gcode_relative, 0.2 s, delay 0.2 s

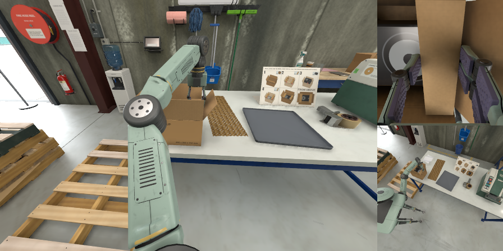R 809 -177 183, 0 -1 -100, -26 -96 1, 53. Base. Head -12 35. Camera 242 -18 455, 80 -17 -57, -21 -98 0

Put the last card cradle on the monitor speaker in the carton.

G91 G1 X0.1 Y0.3 Z-0.5 A0.0 B0.0 C0.0 S63.4
